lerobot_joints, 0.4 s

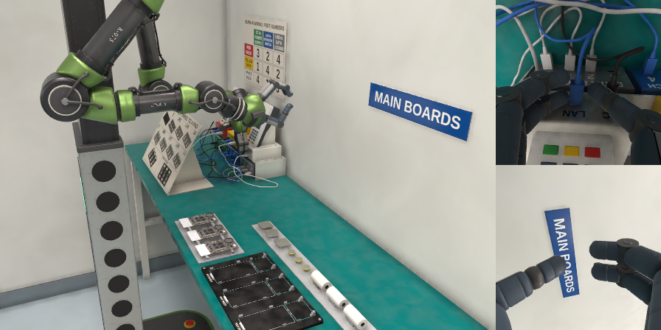R joints 1 -51 142 -2 -30 2, 388 -231 1263, 98 -4 20, -20 1 98, 21, tips 0 -20 129, 12 18 131, -12 19 131. L joints 8 -2 86 -37 -74 -92, 463 334 910, 10 -5 -99, 6 100 -4, 17, tips 0 18 145, 12 -17 146, -12 -16 146. Torso joints 842. Base. Camera -187 -1300 1557, 36 85 -38, 92 -38 0
{"right_j1.pos": 1.3, "right_j2.pos": -51.1, "right_j3.pos": 142.2, "right_j4.pos": -1.5, "right_j5.pos": -29.8, "right_j6.pos": 1.8, "right_grip.pos": 17, "right_thumb_x.pos": 0.0, "right_thumb_y.pos": -19.5, "right_thumb_z.pos": 129.2, "right_index_x.pos": 11.5, "right_index_y.pos": 18.1, "right_index_z.pos": 131.0, "right_middle_x.pos": -11.5, "right_middle_y.pos": 18.7, "right_middle_z.pos": 130.9, "left_j1.pos": 8.5, "left_j2.pos": -2.1, "left_j3.pos": 86.2, "left_j4.pos": -37.1, "left_j5.pos": -73.7, "left_j6.pos": -92.2, "left_grip.pos": 14, "left_thumb_x.pos": 0.0, "left_thumb_y.pos": 17.9, "left_thumb_z.pos": 145.4, "left_index_x.pos": 11.5, "left_index_y.pos": -16.7, "left_index_z.pos": 146.3, "left_middle_x.pos": -11.5, "left_middle_y.pos": -16.4, "left_middle_z.pos": 146.3, "t1.pos": 842.2, "forward.pos": 0.0, "left.pos": 0.0, "turn_left.pos": 0.0}

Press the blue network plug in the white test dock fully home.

{"right_j1.pos": 1.3, "right_j2.pos": -51.1, "right_j3.pos": 142.2, "right_j4.pos": -1.6, "right_j5.pos": -29.9, "right_j6.pos": 1.8, "right_grip.pos": 17, "right_thumb_x.pos": 0.0, "right_thumb_y.pos": -20.2, "right_thumb_z.pos": 129.0, "right_index_x.pos": 11.5, "right_index_y.pos": 18.1, "right_index_z.pos": 131.0, "right_middle_x.pos": -11.5, "right_middle_y.pos": 19.0, "right_middle_z.pos": 130.9, "left_j1.pos": 8.3, "left_j2.pos": -1.7, "left_j3.pos": 85.7, "left_j4.pos": -37.2, "left_j5.pos": -73.6, "left_j6.pos": -92.0, "left_grip.pos": 7, "left_thumb_x.pos": 0.0, "left_thumb_y.pos": 12.9, "left_thumb_z.pos": 145.4, "left_index_x.pos": 11.5, "left_index_y.pos": -12.7, "left_index_z.pos": 146.3, "left_middle_x.pos": -11.5, "left_middle_y.pos": -12.9, "left_middle_z.pos": 146.2, "t1.pos": 842.2, "forward.pos": -0.1, "left.pos": -0.1, "turn_left.pos": 0.0}
